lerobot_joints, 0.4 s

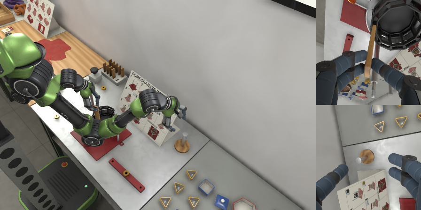R joints 50 22 119 24 -86 145, 472 -624 397, 23 -31 -92, -95 13 -28, 60, tips 0 -39 146, 12 38 146, -12 38 146. L joints -63 9 119 -30 -99 -106, 330 -194 279, 0 -38 -92, 96 25 -10, 3, tips 0 11 145, 12 -9 146, -12 -9 146. Torso joints 736. Base. Camera -144 -953 1291, 53 39 -75, 65 -76 6
{"right_j1.pos": 50.0, "right_j2.pos": 21.9, "right_j3.pos": 118.7, "right_j4.pos": 23.5, "right_j5.pos": -85.7, "right_j6.pos": 144.9, "right_grip.pos": 47, "right_thumb_x.pos": 0.0, "right_thumb_y.pos": -39.2, "right_thumb_z.pos": 145.5, "right_index_x.pos": 11.5, "right_index_y.pos": 37.6, "right_index_z.pos": 146.3, "right_middle_x.pos": -11.5, "right_middle_y.pos": 38.1, "right_middle_z.pos": 146.3, "left_j1.pos": -62.6, "left_j2.pos": 8.7, "left_j3.pos": 119.1, "left_j4.pos": -29.8, "left_j5.pos": -98.5, "left_j6.pos": -106.4, "left_grip.pos": 2, "left_thumb_x.pos": 0.0, "left_thumb_y.pos": 10.5, "left_thumb_z.pos": 144.6, "left_index_x.pos": 11.5, "left_index_y.pos": -9.0, "left_index_z.pos": 146.0, "left_middle_x.pos": -11.5, "left_middle_y.pos": -9.3, "left_middle_z.pos": 146.5, "t1.pos": 736.2, "forward.pos": 0.0, "left.pos": 0.0, "turn_left.pos": 0.0}

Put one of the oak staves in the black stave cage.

{"right_j1.pos": 50.0, "right_j2.pos": 21.9, "right_j3.pos": 118.7, "right_j4.pos": 23.6, "right_j5.pos": -85.7, "right_j6.pos": 144.8, "right_grip.pos": 47, "right_thumb_x.pos": 0.0, "right_thumb_y.pos": -36.8, "right_thumb_z.pos": 145.5, "right_index_x.pos": 11.5, "right_index_y.pos": 35.3, "right_index_z.pos": 146.3, "right_middle_x.pos": -11.5, "right_middle_y.pos": 35.7, "right_middle_z.pos": 146.3, "left_j1.pos": -62.5, "left_j2.pos": 7.7, "left_j3.pos": 118.5, "left_j4.pos": -29.4, "left_j5.pos": -96.7, "left_j6.pos": -105.8, "left_grip.pos": 0, "left_thumb_x.pos": 0.0, "left_thumb_y.pos": -3.8, "left_thumb_z.pos": 137.9, "left_index_x.pos": 11.5, "left_index_y.pos": 1.6, "left_index_z.pos": 140.9, "left_middle_x.pos": -11.5, "left_middle_y.pos": 1.9, "left_middle_z.pos": 141.1, "t1.pos": 736.2, "forward.pos": -0.1, "left.pos": 0.0, "turn_left.pos": 0.0}
